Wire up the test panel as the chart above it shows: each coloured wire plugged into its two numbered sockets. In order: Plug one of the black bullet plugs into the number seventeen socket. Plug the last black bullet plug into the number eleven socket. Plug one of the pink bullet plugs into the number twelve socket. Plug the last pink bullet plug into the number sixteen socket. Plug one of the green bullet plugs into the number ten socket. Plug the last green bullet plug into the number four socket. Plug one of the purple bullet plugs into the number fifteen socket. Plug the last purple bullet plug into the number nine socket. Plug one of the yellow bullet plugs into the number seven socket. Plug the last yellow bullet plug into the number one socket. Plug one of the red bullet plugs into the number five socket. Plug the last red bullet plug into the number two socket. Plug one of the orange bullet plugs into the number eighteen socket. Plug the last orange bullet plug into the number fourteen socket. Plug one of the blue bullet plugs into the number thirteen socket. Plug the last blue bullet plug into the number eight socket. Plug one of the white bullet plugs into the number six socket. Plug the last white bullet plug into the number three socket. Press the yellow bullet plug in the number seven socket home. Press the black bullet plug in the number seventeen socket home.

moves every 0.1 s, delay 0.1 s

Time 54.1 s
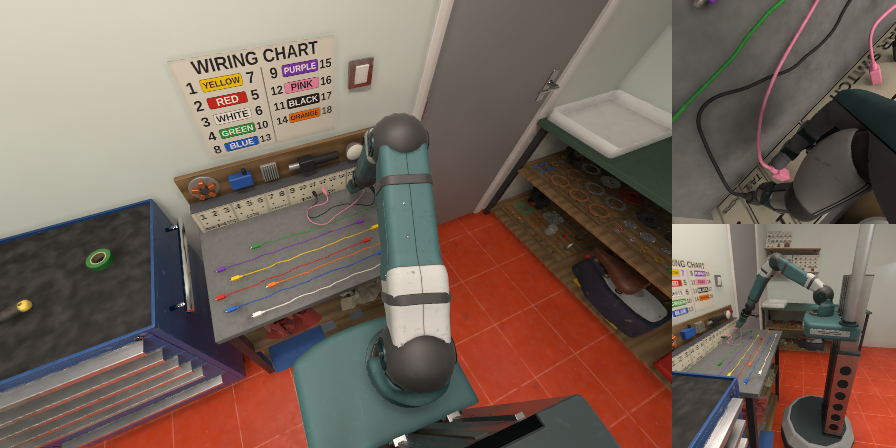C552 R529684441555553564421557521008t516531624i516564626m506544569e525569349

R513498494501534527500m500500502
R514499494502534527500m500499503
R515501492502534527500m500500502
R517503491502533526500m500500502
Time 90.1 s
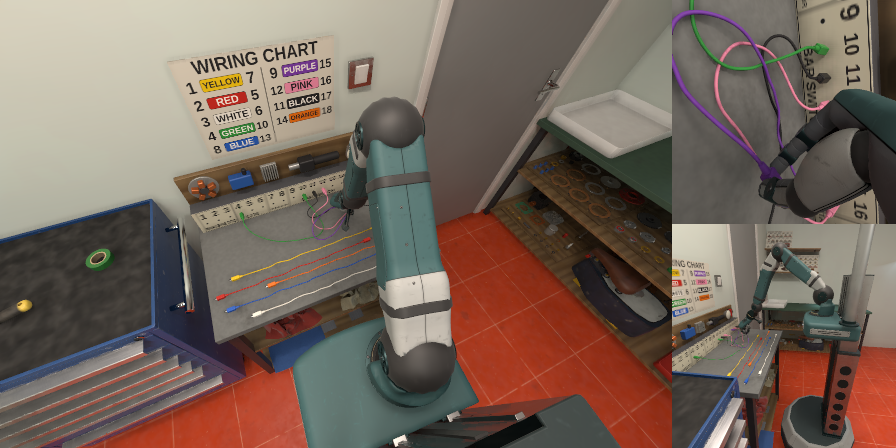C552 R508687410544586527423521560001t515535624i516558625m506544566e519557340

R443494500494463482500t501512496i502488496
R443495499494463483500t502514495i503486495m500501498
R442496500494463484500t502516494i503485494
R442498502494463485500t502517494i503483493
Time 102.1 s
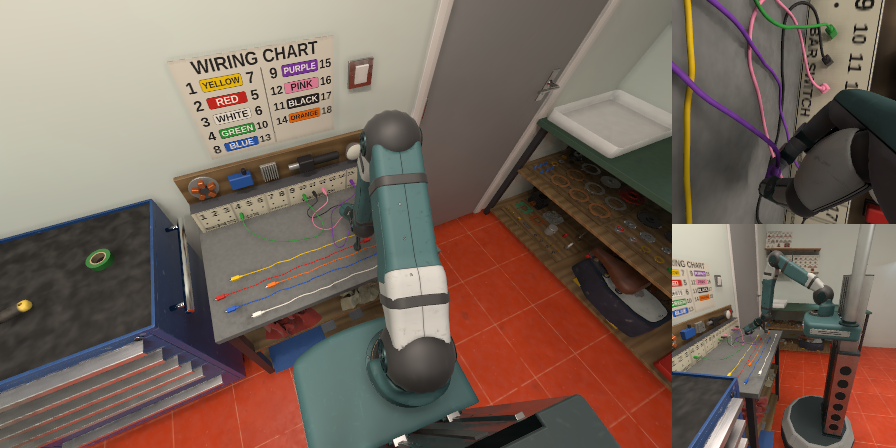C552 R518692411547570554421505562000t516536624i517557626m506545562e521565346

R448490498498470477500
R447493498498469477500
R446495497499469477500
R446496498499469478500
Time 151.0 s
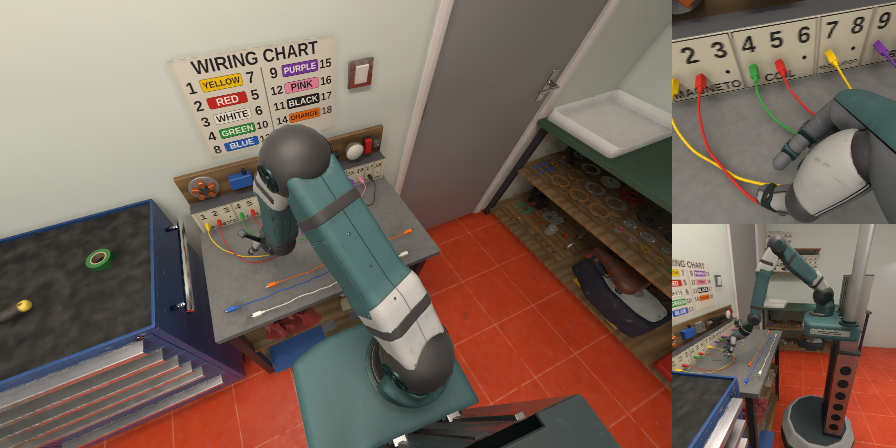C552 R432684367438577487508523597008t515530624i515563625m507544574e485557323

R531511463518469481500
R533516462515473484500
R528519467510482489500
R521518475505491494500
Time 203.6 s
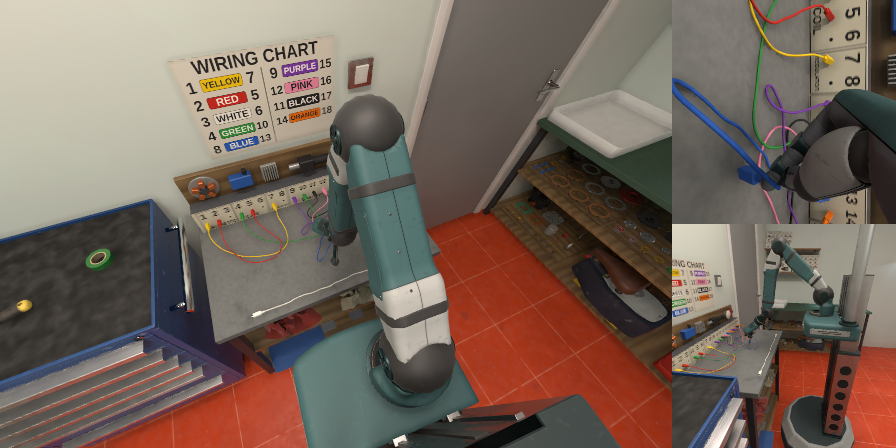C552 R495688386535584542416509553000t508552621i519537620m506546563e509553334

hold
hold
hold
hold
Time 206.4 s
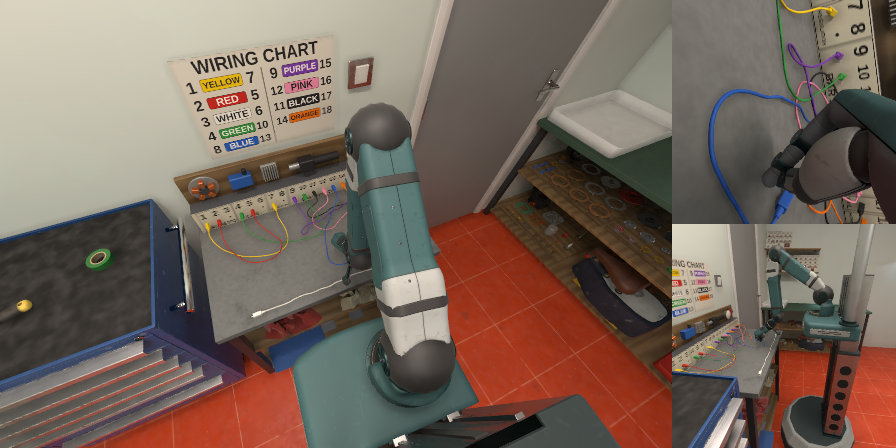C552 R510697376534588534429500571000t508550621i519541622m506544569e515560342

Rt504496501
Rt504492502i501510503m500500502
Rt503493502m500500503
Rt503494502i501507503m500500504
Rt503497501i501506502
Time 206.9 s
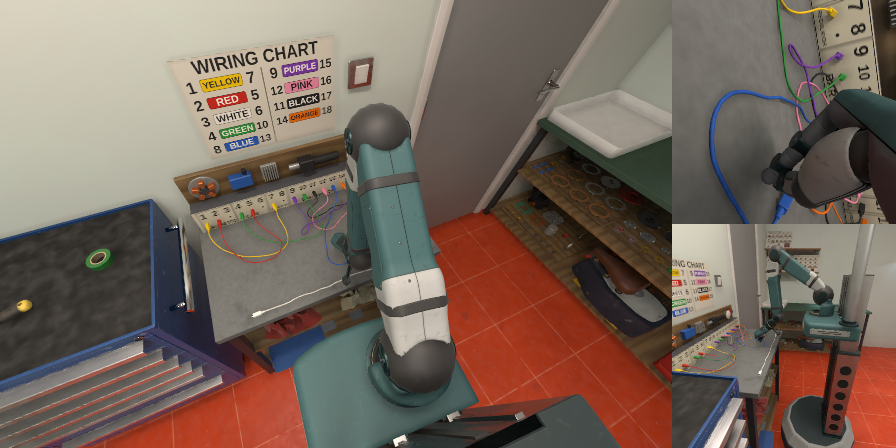C552 R510697376534588534429500571000t509547621i520544623m506544571e515561342

hold
Rt502499501i501502501m500500499
R500495500t502498501i502503501
R501485500500501501500t502492502i501507503m500499500
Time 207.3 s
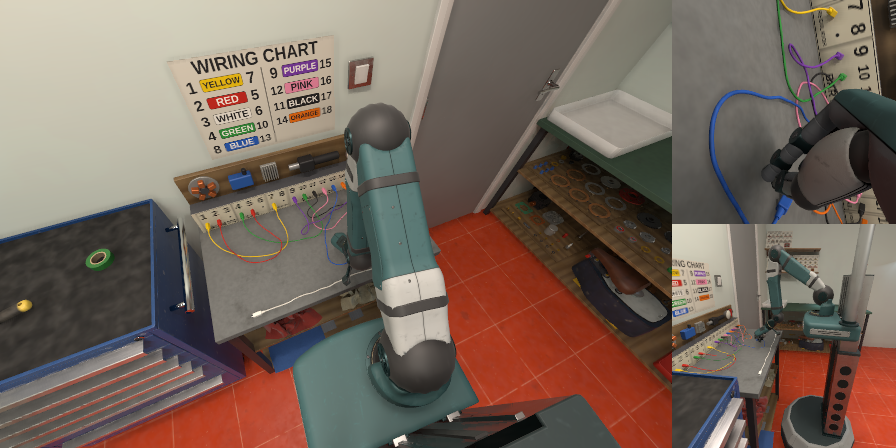C552 R510697376534588534429500571000t509547621i521547624m506544572e515561342

R502478500500506505500t502485502i500514503m500500502
R505482501500515513500t501482502i499519503m500500503
R508490502499523520500t501487501i498517502
R511495502500527524500t501493500i498512500
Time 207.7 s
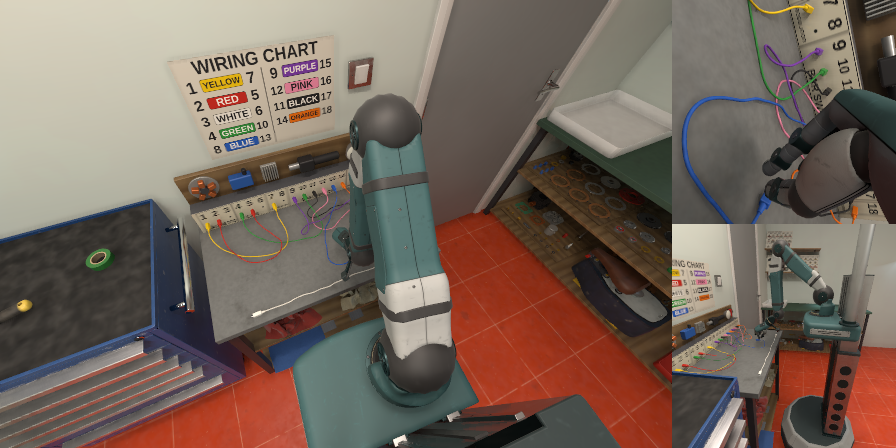C552 R511690376529591531437494577000t511535623i521555627m506544573e517554337

R512497502501528526500t502498500i497507498
R512499500501528527500t502500500i497503498
R512501500501528527500i498501498
R513502500502527528500t502500501
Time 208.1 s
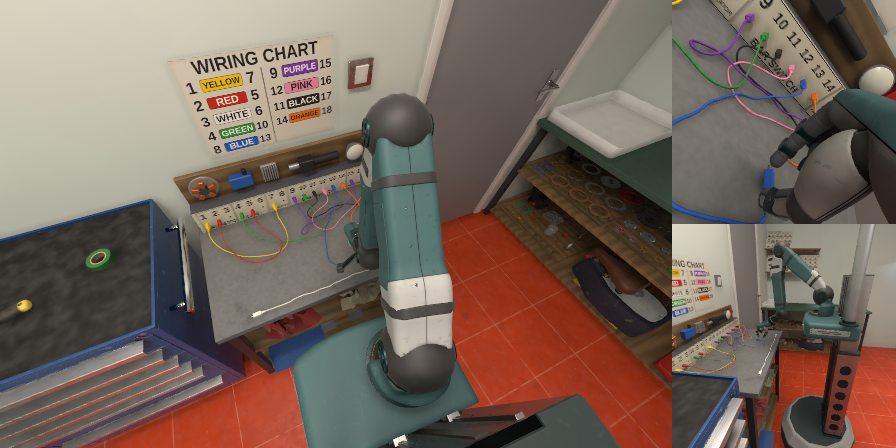C552 R514689376501597524483476596011t513528624i517565626m506544575e523557340

R513502500503527528500i499499500
R513503500504526529500i499500500
R513504500504525529500t501501500
R513505498504525529500t501501500i499500499
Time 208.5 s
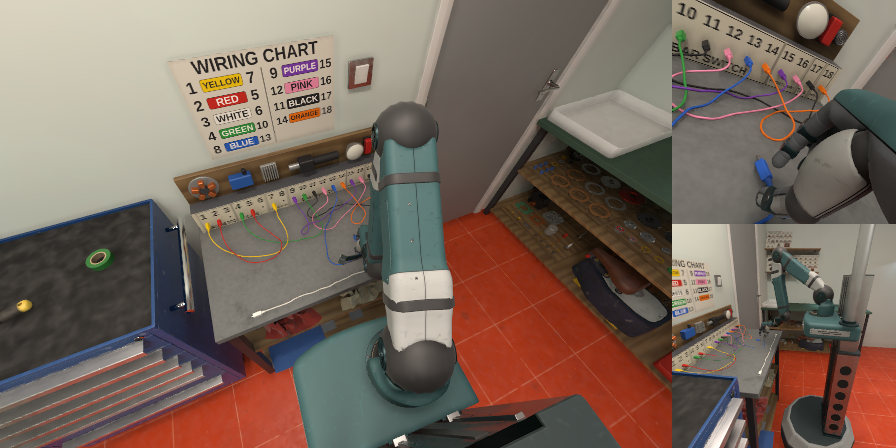C552 R518689376476592532525474593011t514528624i516565626m506544575e526562345

R514507497504524530500i499500500
R514508497505523529500
R514509498505520526500
R514511499504516520500
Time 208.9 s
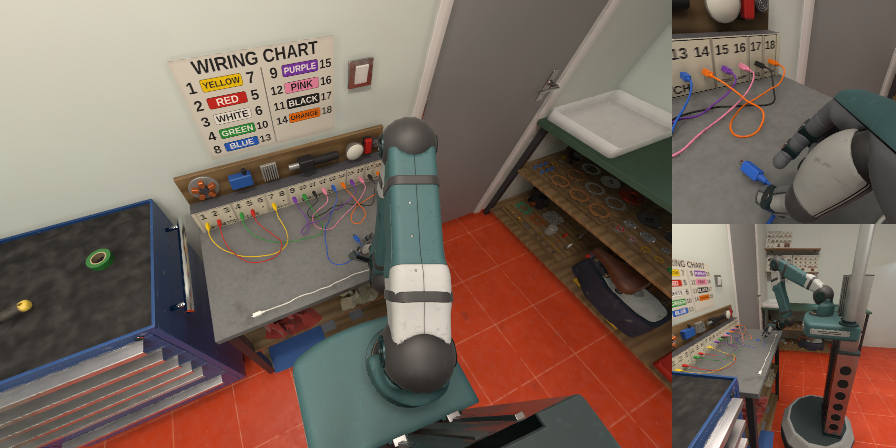C552 R522691376454574549563488577010t515529624i515565626m506544575e531573351

R512511499503511513500
R507507499502506506500
hold
R501500500500500500500
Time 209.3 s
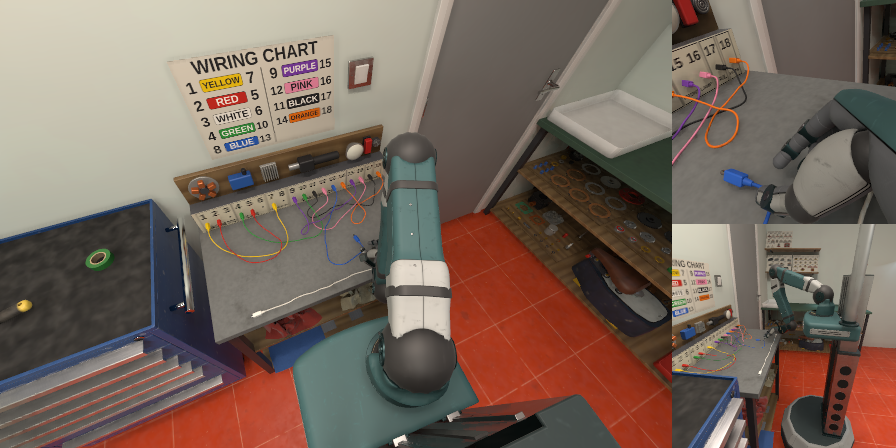C552 R526695376449561561576500565010t515529624i515565626m506544575e534583355

hold
R500497501
R497490505
R493486511502499502500
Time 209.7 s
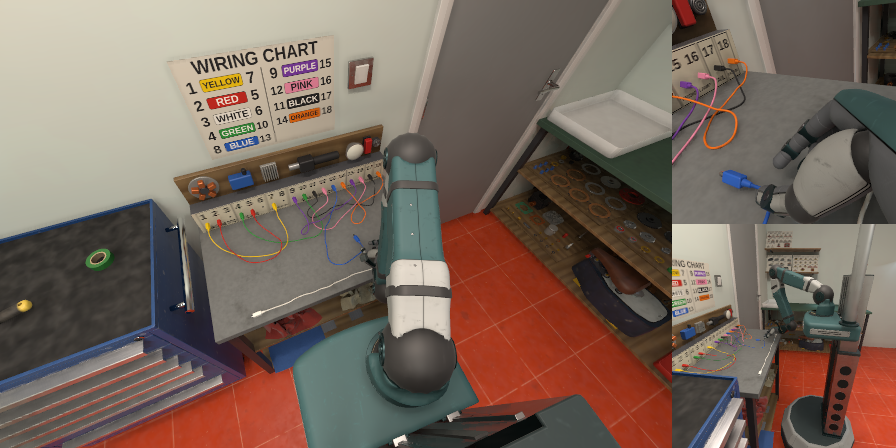C552 R526694376449561561576500565010t515529624i515565626m506544575e534582355

R489489518503498503500
R486497523504498503500
R487508521503498503500
R490518515502499503500
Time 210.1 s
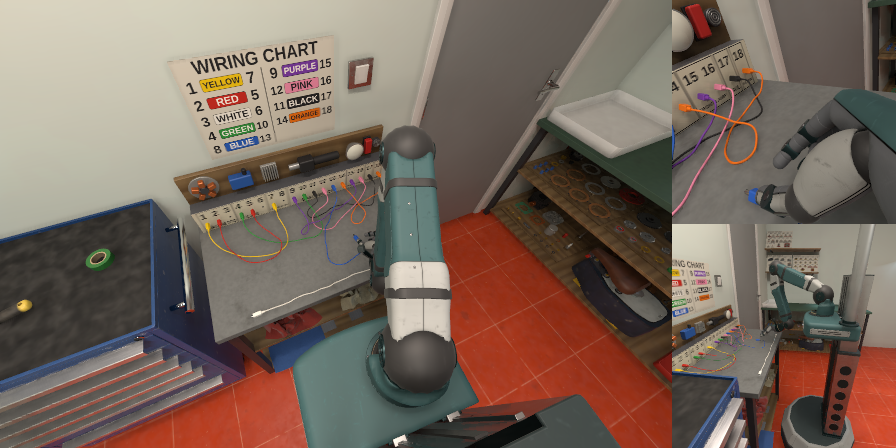C552 R522690383445557562575500566010t515529624i515565626m506544575e531578354

R495523506
R500523500
R502518498
R501511499
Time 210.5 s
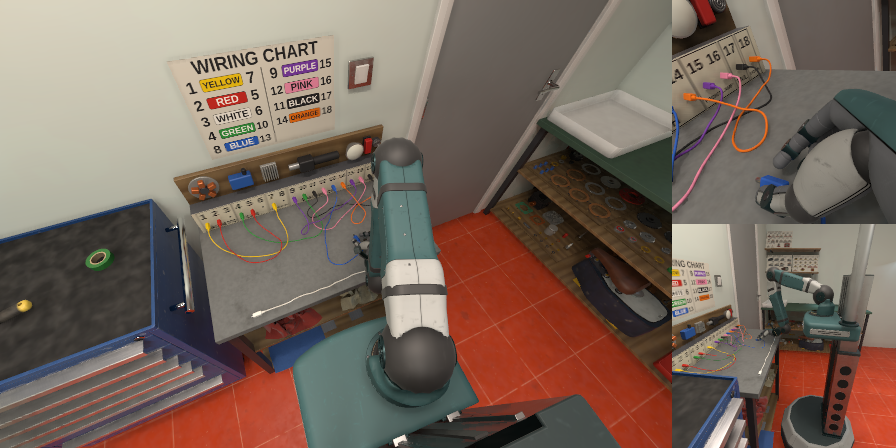C552 R520700386443554562574501567010t515529624i515565626m506544575e529589358

R500505499
R500503500500500500500
hold
hold
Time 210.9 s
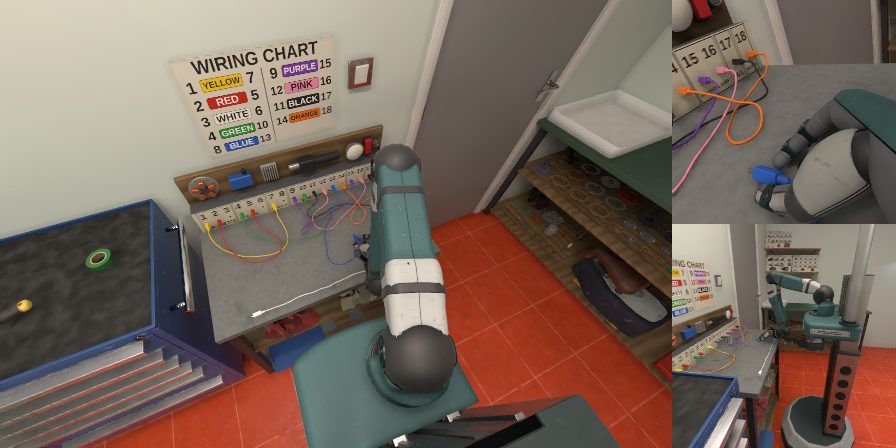C552 R520701386443554563574500567010t516529624i516565626m506544575e529591358

R500501500t499505500i500494500
hold
Ri500494500
Rt499500500i500493500
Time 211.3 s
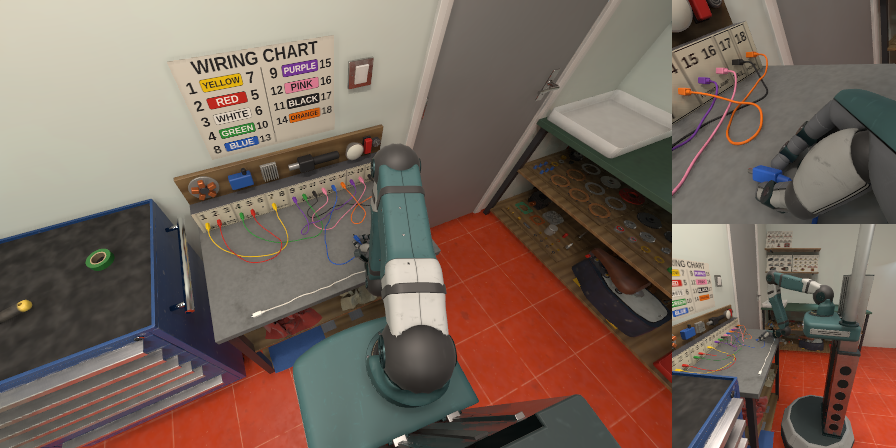C552 R520701386443554563574500567005t516533625i516561626m506544575e529591358

Ri501493500
Rt499504499i500494498m500500499
Rt500513496i501489495m500500497
Rt501520493i503485492
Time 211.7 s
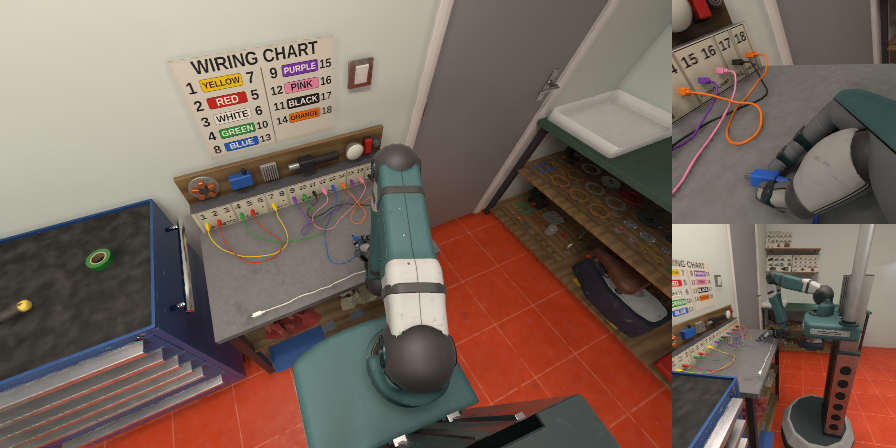C552 R520701386443554563574500567003t516533625i516556626m506544574e529591358

Rt501520493i503484493m500500497
R500500500m500500497
Rm500500497
Rt500515495i502486495m500500497
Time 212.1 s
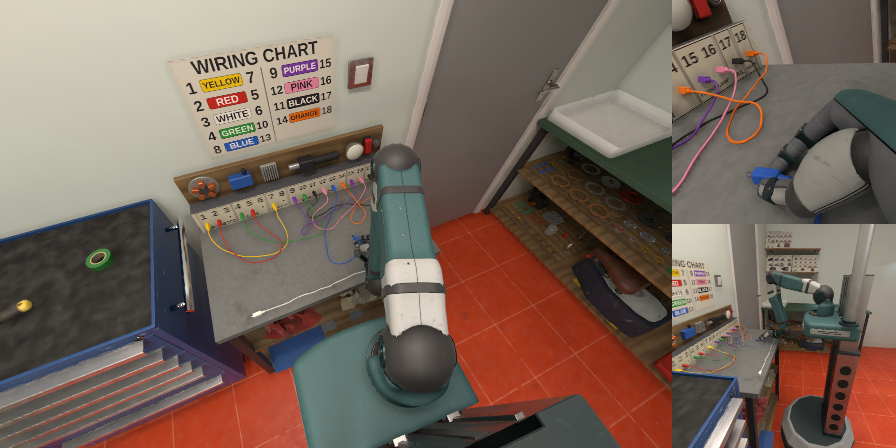C552 R520701386443554562574501567000t516535624i516556625m506544570e529591358

R500499500t500508498i501493498m500500497
R500493500m500500497
R499485500500500501500m500500497
R491477503498500505500m500500497
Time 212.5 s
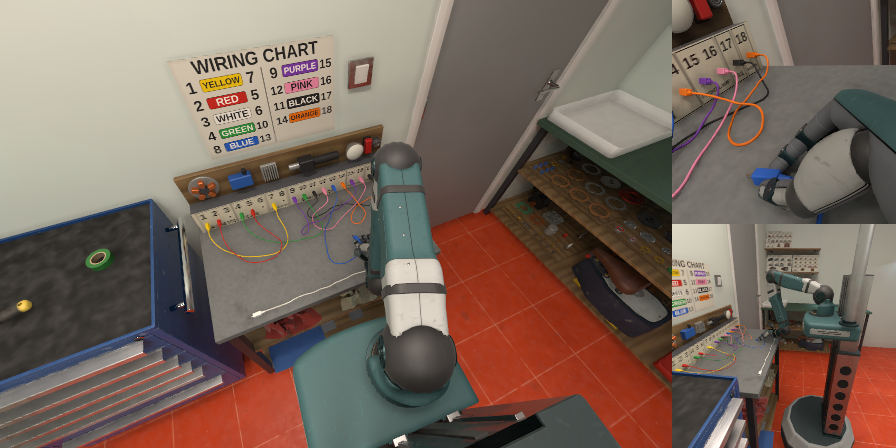C552 R520699386443554562574501567001t515534624i516557626m507544567e529589358

R479474508496500511500
R463478514492501519500m500500497
R450485518488502525500
R443490520486503526500t502510497i502491497m500501498
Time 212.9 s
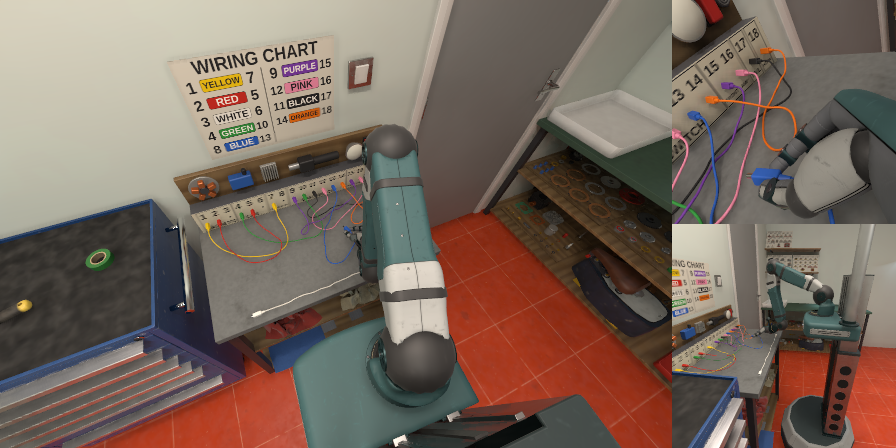C552 R509690390434546559573521565001t515535624i516557626m507544564e523576353

R441492520484505525500t502512496i502489496
R441493519483506524500t503514495i502487495
R441494519482508523500t503515495i502485494
R441496520482510521500t503517494i503484493
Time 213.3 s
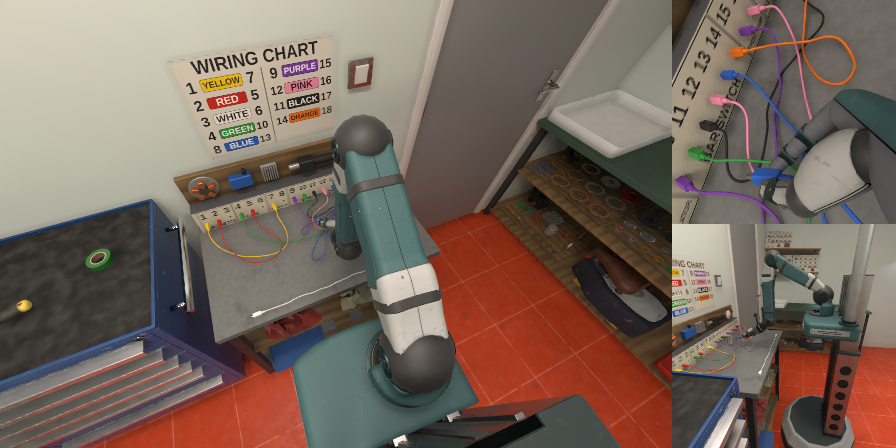C552 R484686399424532556562560551001t515535624i516557625m507545562e510567345

R442498521482510519500i503483493
R447504524484510515500
R455510524486509511500
R470516522492505506500
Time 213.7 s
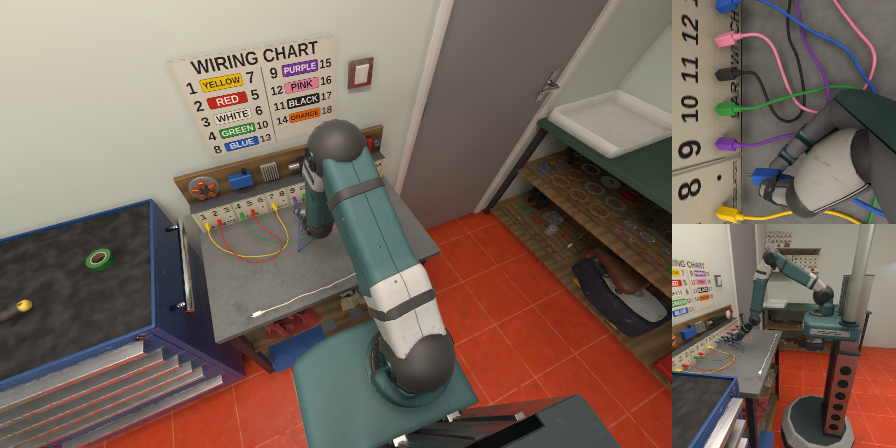C552 R461686409424526560549583525001t515535624i516556625m507545562e499566341

R485517519497502502500
R496512511
R500504504
Rt503515495i502486495
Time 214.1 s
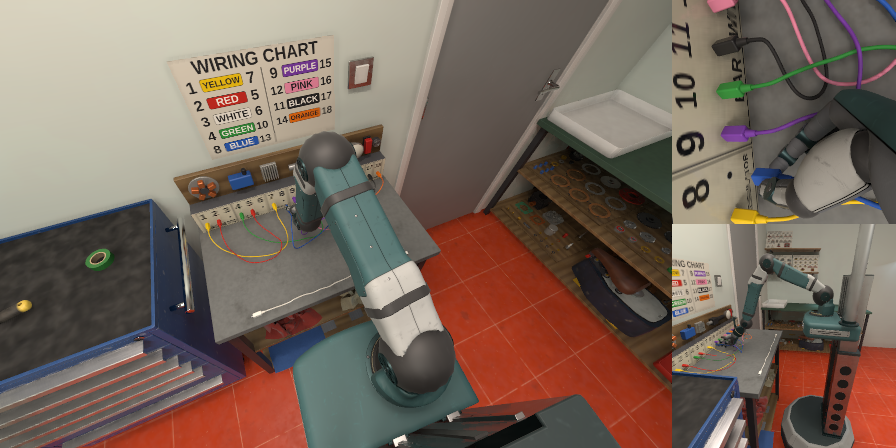C552 R455692415426527561547586519001t515535624i516556625m507545562e495573343

Rt502509497i501492497
Rt503508498i501493498
R499501502
R496501507500501501500
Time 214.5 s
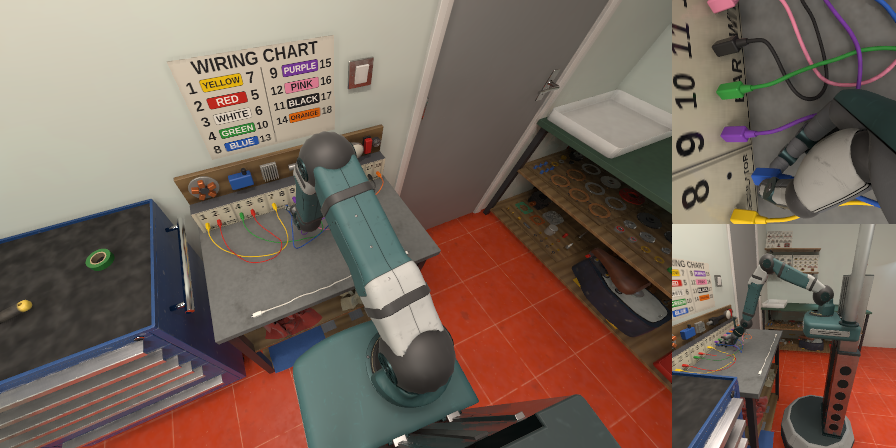C552 R455692415426527561547586519001t516535624i516558626m507545562e495574343

R494502510500502502500
R495501510
R496500508t499508498i501490497
R498499506
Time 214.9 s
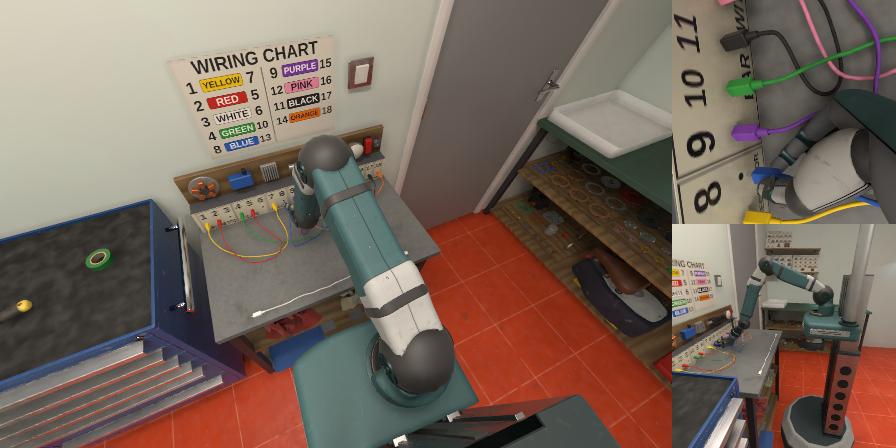C552 R453692419426525562546587519001t517535624i516558626m507545562e494576344

R498500505
R499500504
R498500503501501502500t502510497i502490497
R498500502501505506500t502512497i502488496
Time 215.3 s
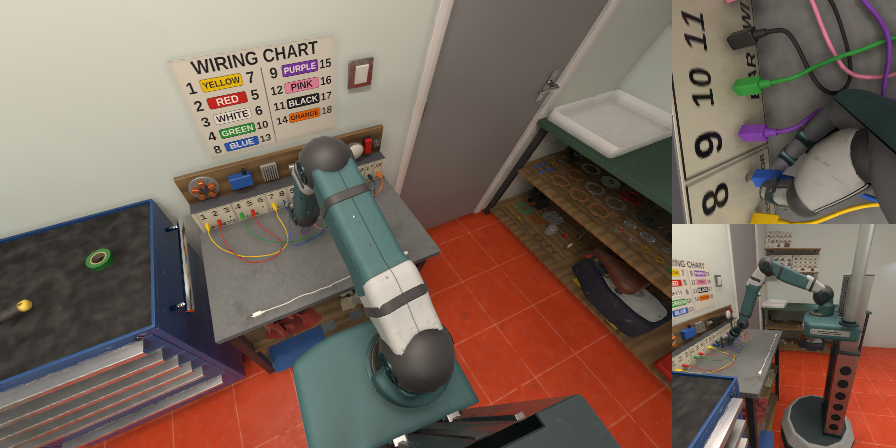C552 R453693421426525563546587518001t514535624i516557626m507545562e494577345

R498501501501507509500t503513496i503486495
Rt503515495i503484494
Rt503517494i503482493
Rt503518493i502480492
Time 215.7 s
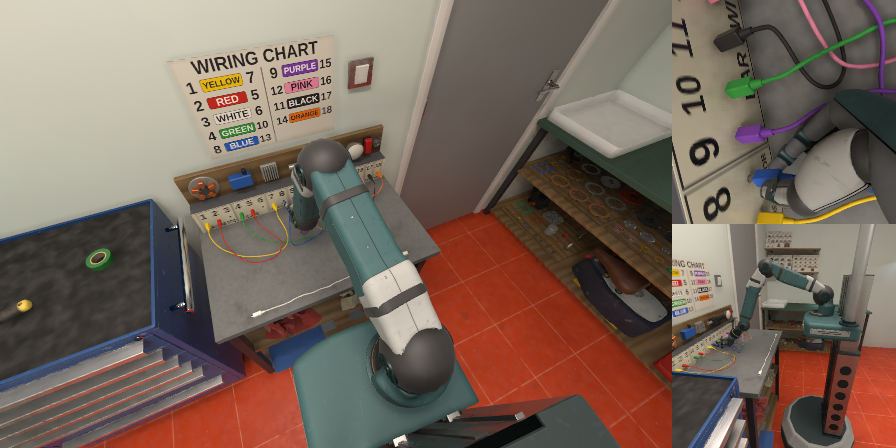C552 R453693421429519568539590517000t514536624i517557626m507545562e494578345

hold
R499499502t505524490i505475488m500500501
R498497503t505527488i506472486
R497496504
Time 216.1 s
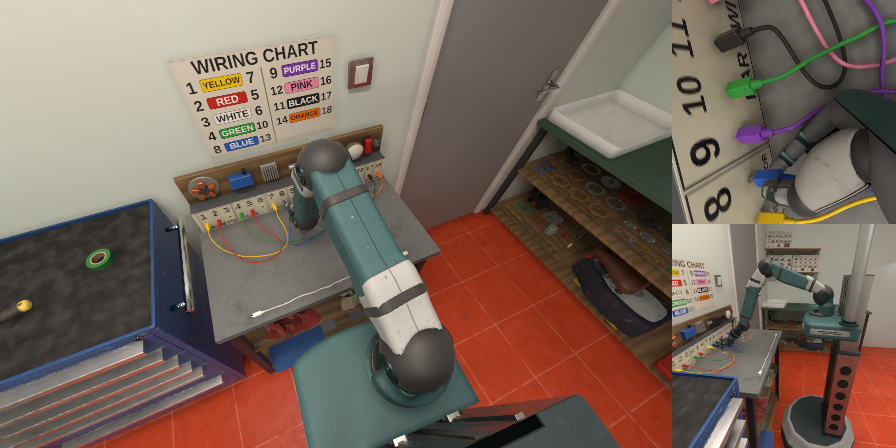C552 R452693421429519568539590516000t513536624i516556626m507545563e494578345

R497496504i506472486
R496496506t506527488
R494495508
R493495511
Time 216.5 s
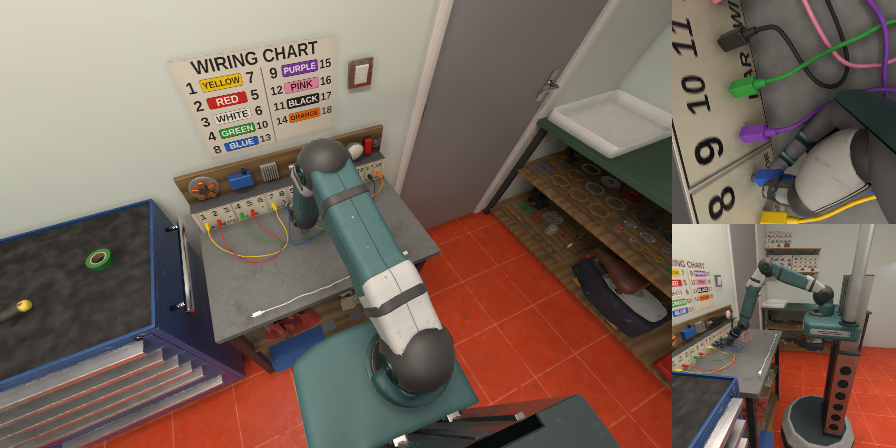C552 R452692422429519567540590516000t512537624i516557626m507545563e493578345

R492495513
R492496514
hold
hold
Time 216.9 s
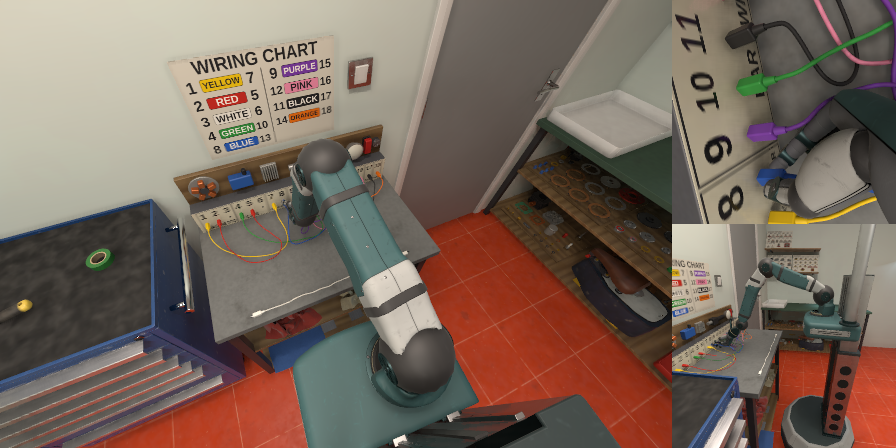C552 R451692424429520567540590515000t511537623i516557626m507545563e493578346

hold
R496498506t507525490i506472487
R499499502t505515495i503482493m500500502
R500500501t504500500i501498498m500499507
R501499499t503494501i499506500
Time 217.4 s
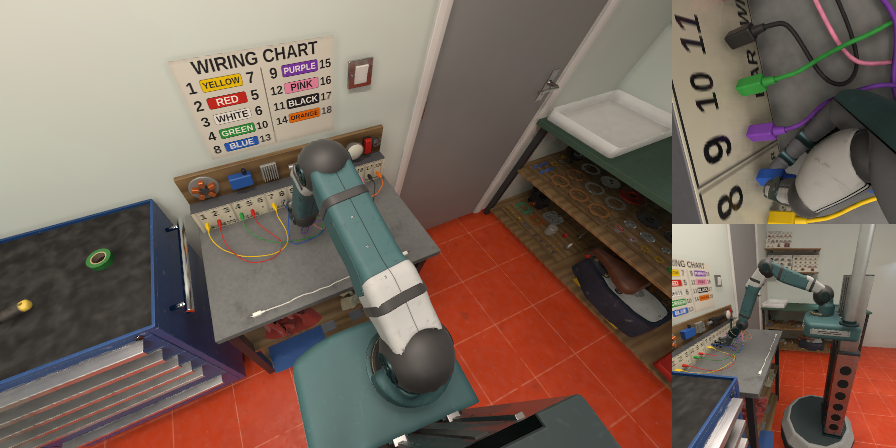C552 R452692423429519568539590516000t512537624i516557626m507545564e494578345

R507494493t503493501i499506500
R516488485501500499500t503493501i499505500
R528486479505494491500t501497500i500504499m500500502
R536488477509486482500i500502500
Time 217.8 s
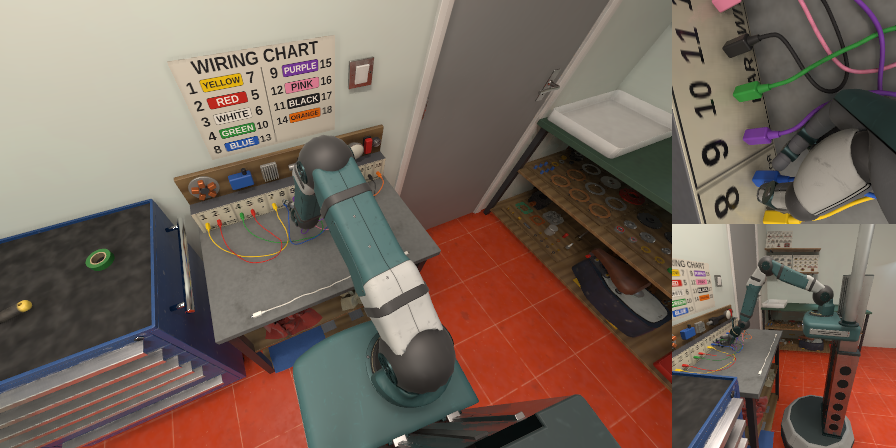C552 R455690420429519568540590517008t515531624i515563626m507544570e495575344

R539492480512480475500i500499500m499500502
R539494483513478471500i500499500m499500502
R539495484512476469500i500498500
R538494485512476469500m500500502
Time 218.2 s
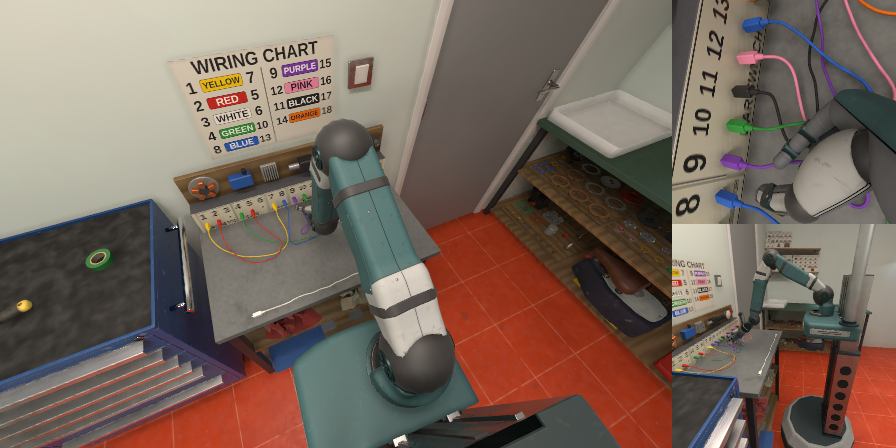C552 R470686411422534553559569542009t516530624i515564625m506544572e503567343

R537495485511476469500
R536496485510476469500
R535496486509476468500
R534496486509476468500
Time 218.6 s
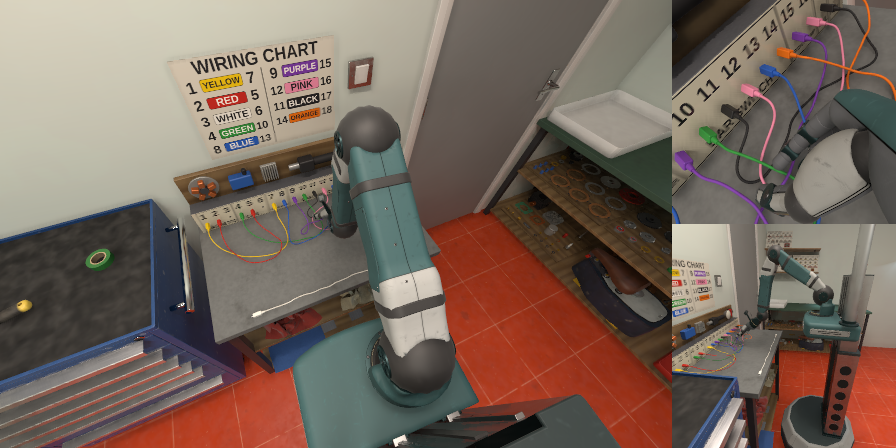C552 R488685402431565532561527575009t516530624i515563626m506544574e514559341

R533496486508476468500
R533496486507476468500
R533497485506476468500
R534499484505476467500
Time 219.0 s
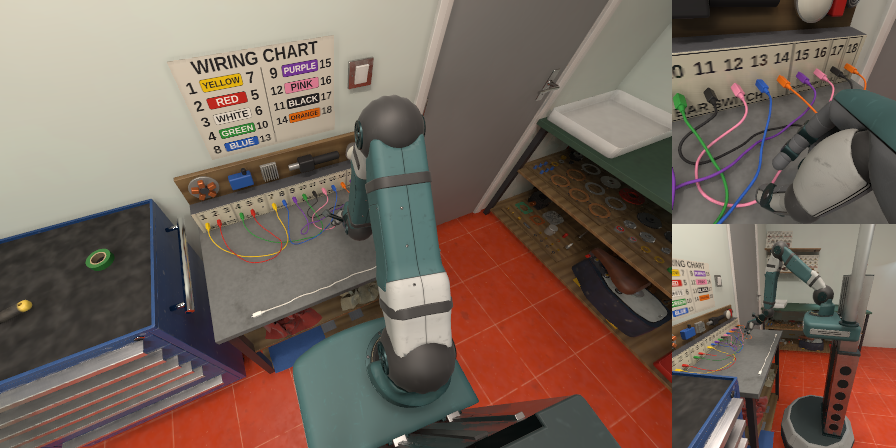C552 R501684397455586522540498592009t516530624i515563626m506544574e519555338

R535500484504476467500
R536501483503476467500
R539502482503476466500
R543504480502477466500
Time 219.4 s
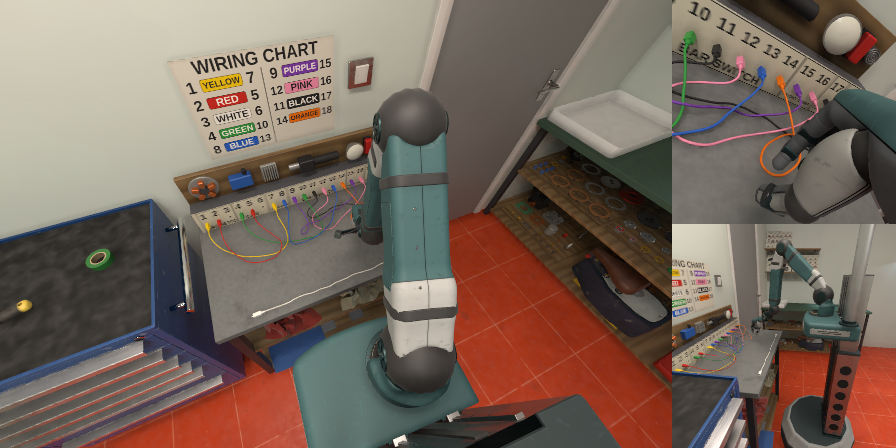C552 R518685389497598519496481598009t516530624i515563626m506544574e527551335

R547507477501479466500
R551509476500482468500
R552512476498487472500
R550513478498493478500
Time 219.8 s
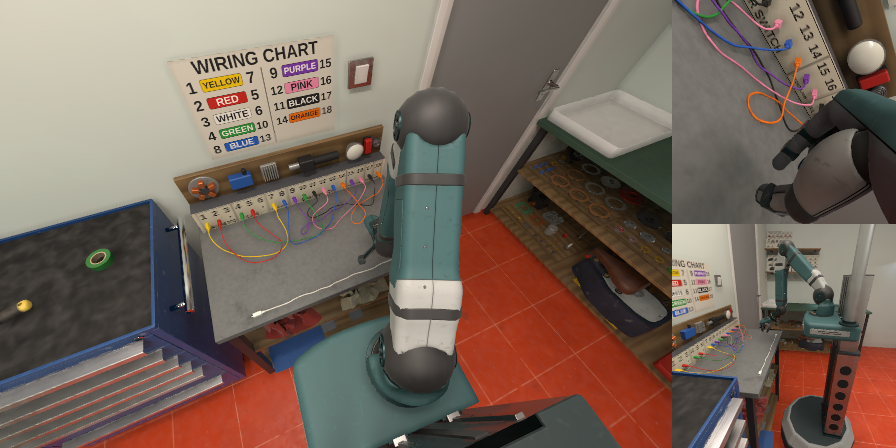C552 R539687380536590524461491592009t516530624i515563625m506544574e536553337

R542513482498499487500
R532511487499503493500
R519507493
R508503497500502499500
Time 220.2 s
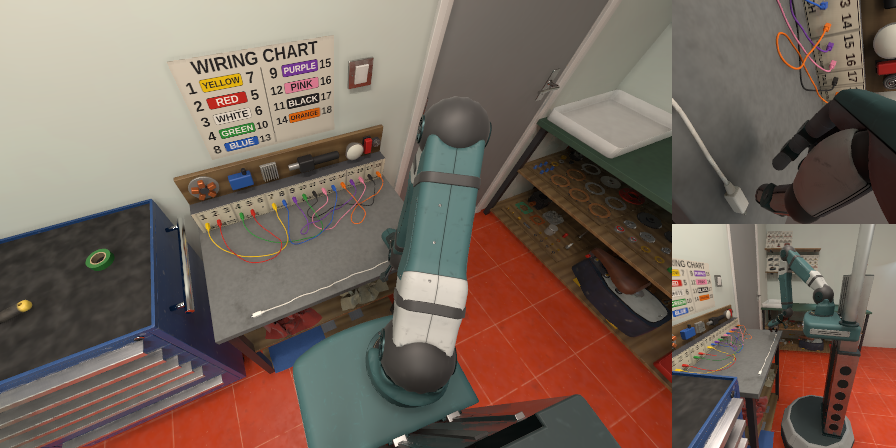C552 R554692373550583523459500591009t516530624i515563625m506544574e543558340

hold
hold
R503506499500500499500
R504512498500499498500
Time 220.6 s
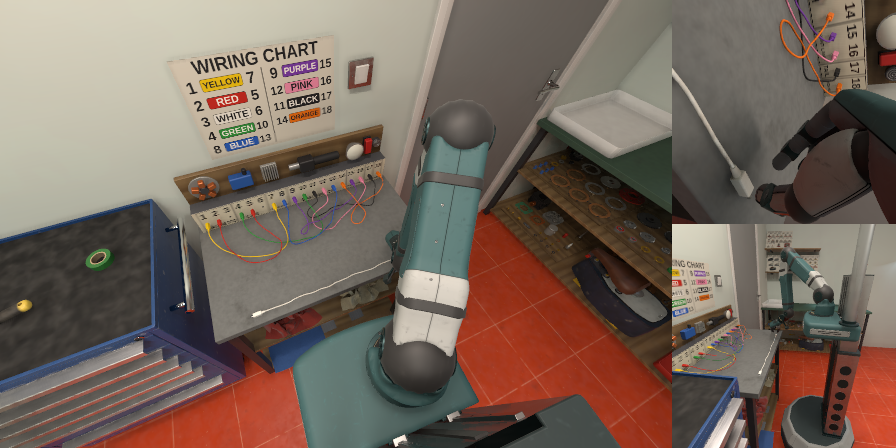C552 R556692372551583522460500592009t516530624i515563625m506544574e545558340

R503516498
R502516499501500499500
R502513499
R501509500
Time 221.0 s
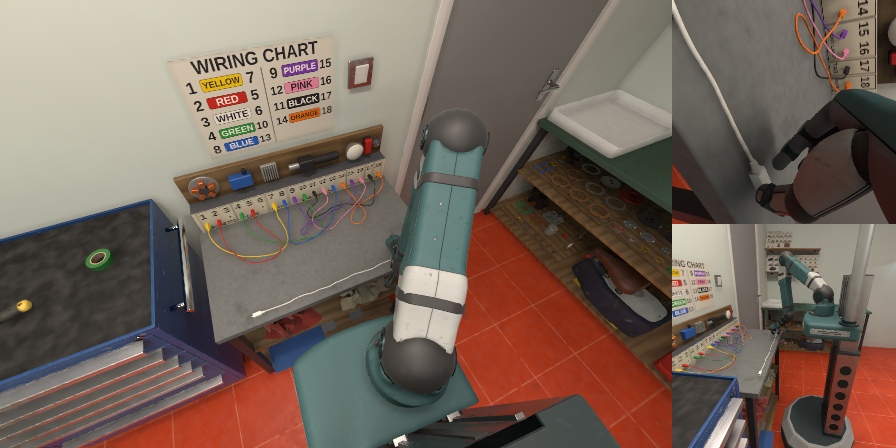C552 R557698372553582523460500591009t516530624i515563625m506544574e546565345

R500505500
hold
hold
R500501500t500504500i500495500
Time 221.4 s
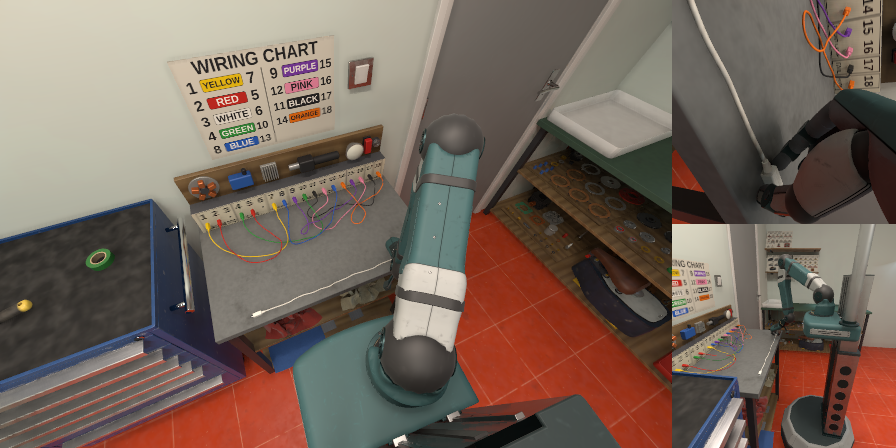C552 R557700372553581524460500591009t515530624i515563625m506544574e547568347

R500500500
Ri501494500
Rt500504500i501493499
Ri501493499
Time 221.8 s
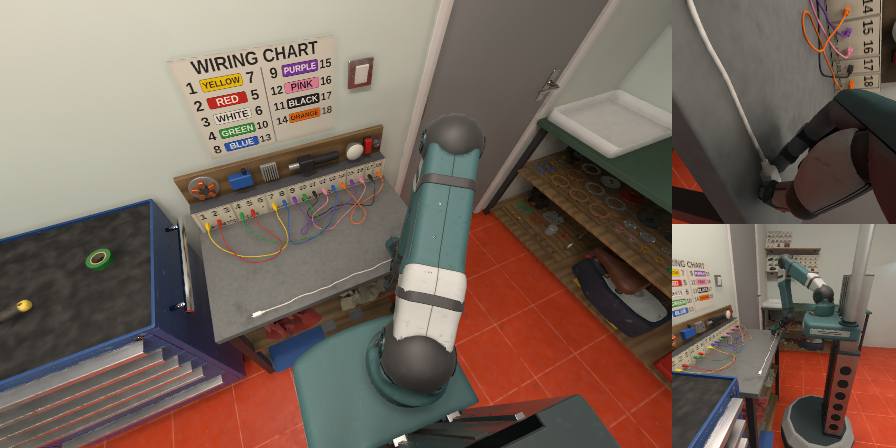C552 R557700372553582523460500591003t515533624i516560626m506544574e547567346

Rt500499500i500497499
Rt501506498i502492497m500499499
R500499500t502513495i503486494m500500497
R500492500t502519493i503482493
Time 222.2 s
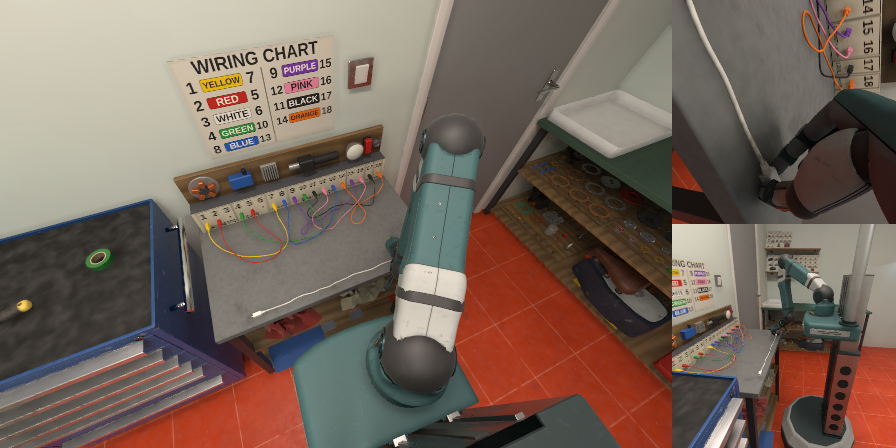C552 R557700372553582523460500591002t515534624i516557625m506544574e547567346

R498483500499499499500t502515495i502486495m500500497
R488473501497492496500t501509497i501492497m500500497
R474466504494484493500t501507498i501493498m500500497
R459463507491476489500t501508498m500500497
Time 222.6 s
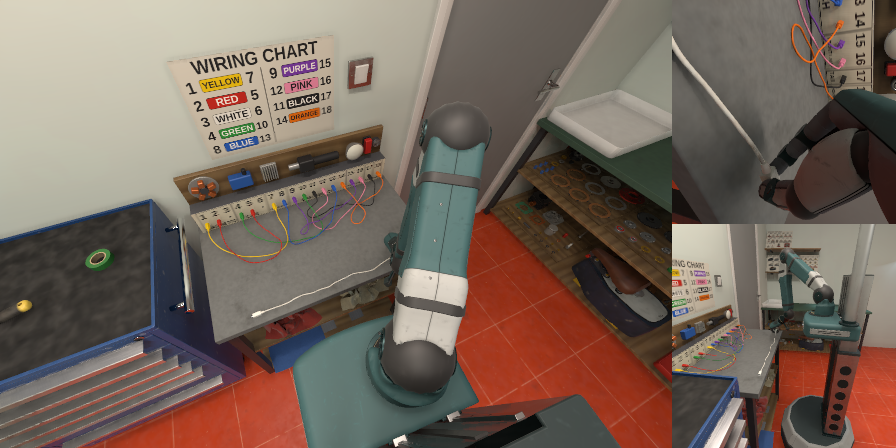C552 R554692372554580525453504588001t515535624i516557625m506544570e544560342

R448465509489469487500t501510497i501490497m500500497
R442470509489466486500t502512496i502488495m500500497
R438476509490466487500t502513496i502486495m500500497
R435484510492468489500t502515495i503485494m500500497
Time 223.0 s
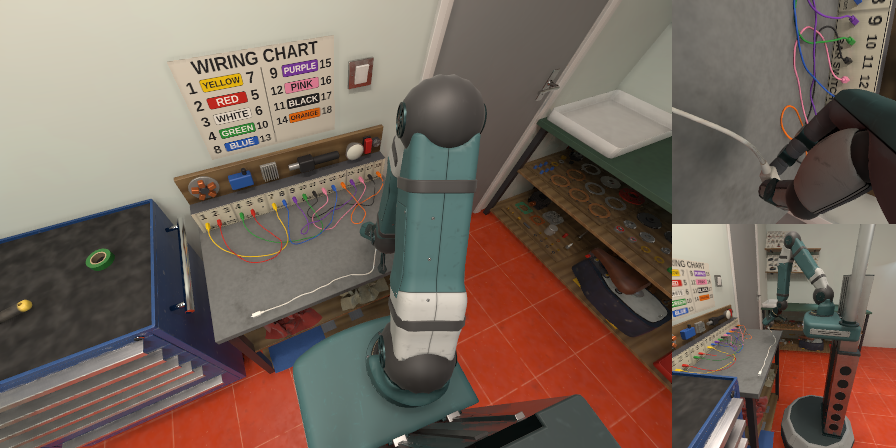C552 R534678376555574538424527558001t515535624i516556625m506544566e530544327

R432490512494471491500t502517494i503484493m500500497
R431495513496473493500m500501498
R431499513497475494500
R431503513498477495500
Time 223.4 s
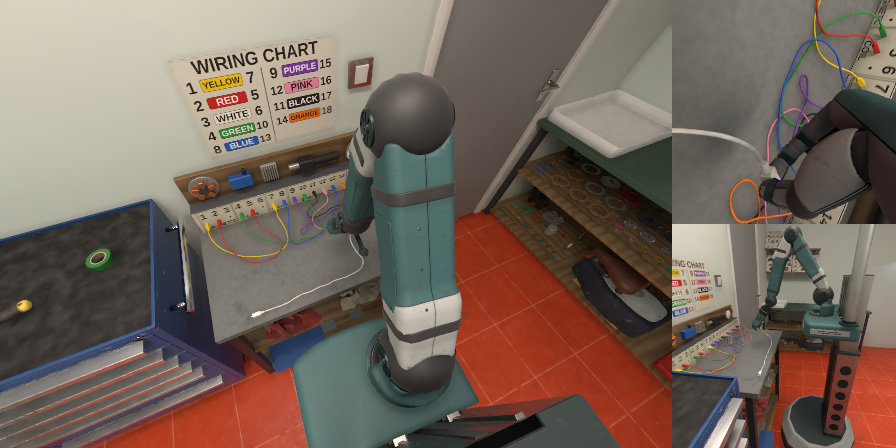C552 R504674383545570555411543517001t515535624i516556625m506545563e515541321

R431506513498479495500
R431508513498481496500
R431509514499483496500
R432510514499484497500
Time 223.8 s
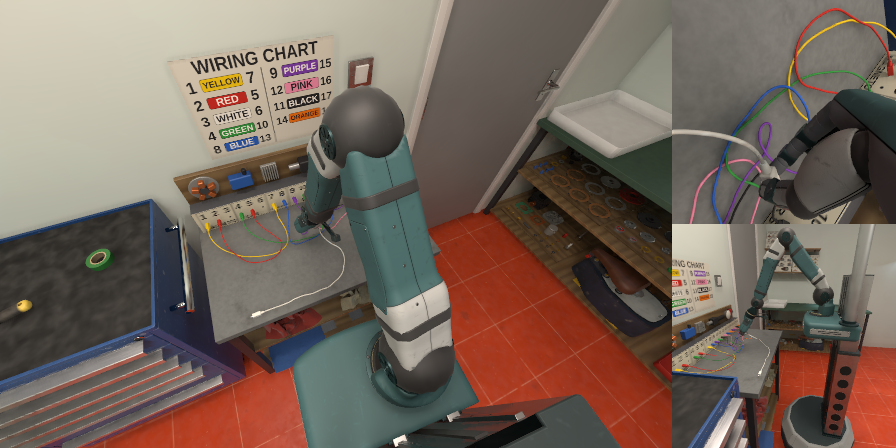C552 R480676389535569563413549495001t515535624i516556625m506545563e506545323

R433511514500484497500
R433512515500485497500
R435513516500487497500
R440516518500489497500
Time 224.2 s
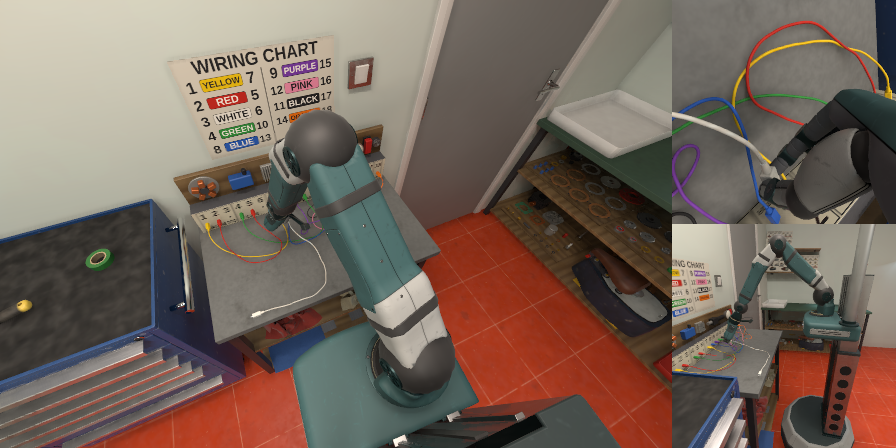C552 R450681397523568569420554474001t515535624i516556625m506545563e491558328

R448519520500491498500
R464522520500495499500
R481521519500499500500
R492514512
